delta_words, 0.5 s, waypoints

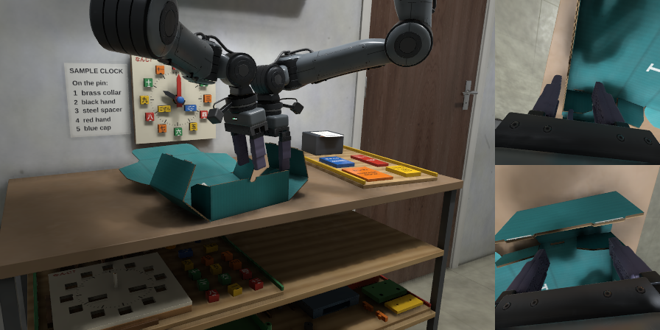R 62 228 1002, 6 100 1, 63 -3 -77, 93. L 11 201 892, 16 98 12, -63 1 78, 48. Base. Camera 314, 0 23 97, 100 -1 0

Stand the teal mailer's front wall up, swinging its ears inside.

R down 2 away 2 tipaway 1 tipleft 1 close 1 L right 9 down 57 near 18 tipnear 1 tipleft 1 B500500500
